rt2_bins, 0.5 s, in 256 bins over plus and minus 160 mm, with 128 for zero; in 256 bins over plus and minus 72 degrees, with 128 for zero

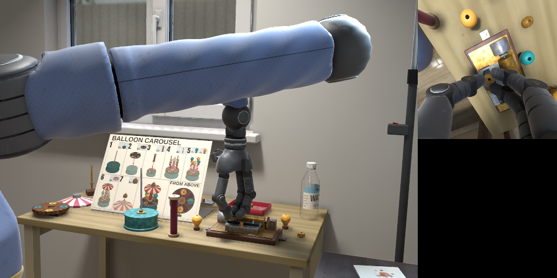R 756 -317 71, 0 1 -100, 91 -40 0, 7, tips 0 -15 176, 15 14 177, -15 14 177. Camera -419 -803 446, 89 43 -14, 43 -90 2

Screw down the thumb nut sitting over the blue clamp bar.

0 128 128 132 128 127 155 218 128 120 129 128 135 129 128 137 130
